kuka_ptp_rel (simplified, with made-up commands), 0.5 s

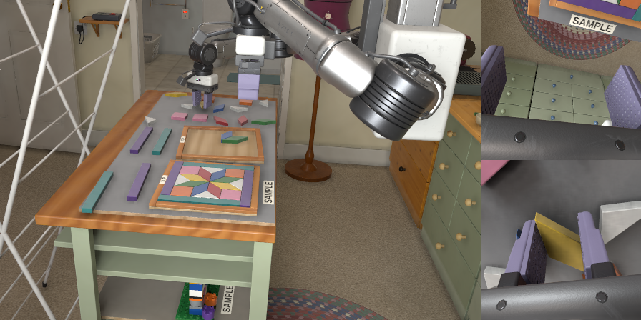R joints 78 50 -81 91 82 -90 -21, 567 -308 899, 0 0 -100, 89 -46 0, 32. L joints 114 68 -85 111 109 -112 47, 419 368 1156, 0 0 -100, 0 -100 0, 94. Torso joints 269. Base. Camera 431 1311 1419, 0 -91 -41, -100 -2 5

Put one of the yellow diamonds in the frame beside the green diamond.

R: PTP_REL {A1 1.45, A2 -3.53, A3 0.26, A4 7.59, A5 0.93, A6 -2.46, A7 -4.70}
R: GRIP(29.3)
